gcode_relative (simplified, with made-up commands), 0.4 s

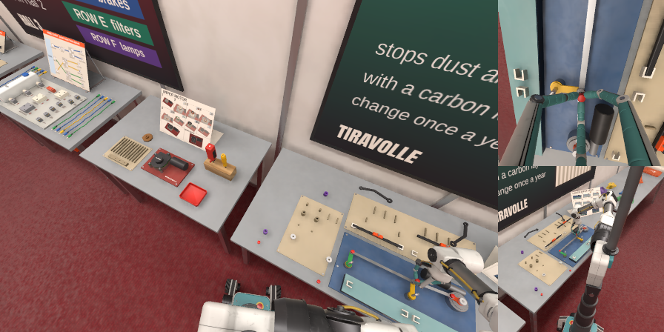R 265 -730 64, -11 -5 -99, 72 -69 -5, 11, tips 0 -11 199, 11 6 199, -9 6 199. Base. Camera 45 -5 1180, 55 8 -83, 13 -99 -1

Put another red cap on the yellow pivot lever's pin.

G91 G1 X-0.2 Y1.0 Z-8.5 A-0.5 B0.5 C0.1 S0.0
M100 (middle) -1.5 -0.3 0.3
